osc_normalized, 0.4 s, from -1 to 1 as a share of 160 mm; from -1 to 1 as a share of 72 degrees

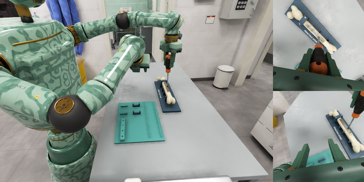R 477 118 1071, 1 71 -71, 100 -1 1, 50. L 624 220 1062, 0 -2 -100, 69 -73 1, 33. Base. Camera 572 -495 1345, -15 82 -54, 99 16 -3

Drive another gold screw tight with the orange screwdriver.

[0.000, 0.000, 0.000, 0.000, 0.000, 0.000, 0.10, -0.007, 0.011, 0.000, 0.011, 0.003, -0.435, 1.00, 0.000, 0.000, 0.000]
